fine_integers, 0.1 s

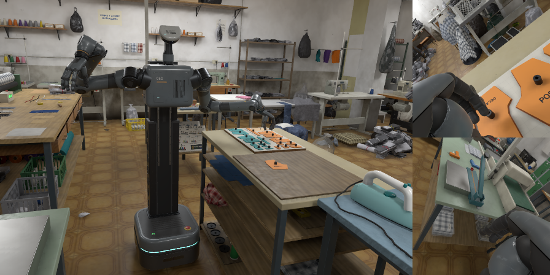R 331 -490 399, 0 0 -100, 82 -57 0, 96, tips 17 -13 122, 29 106 123, 6 107 125, -18 107 121. L 88 711 74, 3 1 -100, -7 -100 -1, 28, tips 17 -24 123, 26 -69 125, 6 -69 124, -13 -40 66. Base. Camera 1869 -411 583, -90 33 -28, 34 94 4
33125,-49013,39866,-27840,-14524,-25,9600,1685,-1270,12194,2906,10596,12350,560,10700,12461,-1797,10679,12108,8829,71115,7438,-31324,1046,-491,2786,1718,-2446,12326,2554,-6914,12454,560,-6851,12436,-1309,-3998,6630,0,0,0

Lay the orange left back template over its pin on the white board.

33109,-49028,39860,-27834,-14522,-26,9600,1682,-1266,12195,2905,10593,12350,560,10697,12462,-1797,10676,12109,13911,68589,7431,-31332,499,-489,2749,1724,-2458,12328,2606,-6911,12458,560,-6834,12439,-1317,-3998,6648,1,1,-2
